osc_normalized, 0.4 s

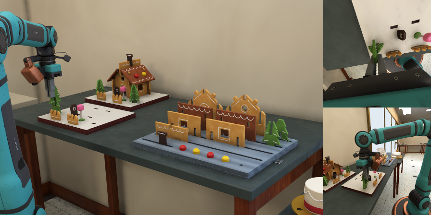R 337 369 101, 0 -1 -100, 25 -97 1, 7. Camera -232 -1210 474, 55 79 -27, 81 -58 -4

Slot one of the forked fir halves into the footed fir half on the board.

[0.001, -0.002, -0.031, 0.011, -0.006, -0.009, 0.86]
